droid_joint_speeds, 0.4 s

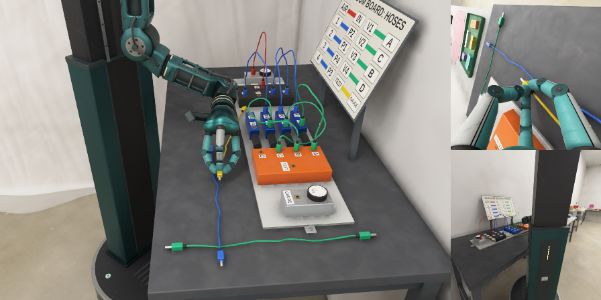R joints -33 -12 79 -86 -86 -67, 365 -70 49, 40 -57 -71, -41 58 -70, 1, tips 0 0 145, 11 7 152, -12 7 151. Torso joints 826. Base. Camera 900 -722 647, -52 66 -54, 78 62 0

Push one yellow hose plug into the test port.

[0.84, -0.11, 0.88, 0.10, 0.29, -0.82, 0.84, 0.000, -0.002, 0.001, 0.002, 0.001, 0.003, -0.001, 0.001, 0.003, 0.000, 0.000, 0.000, 0.000]
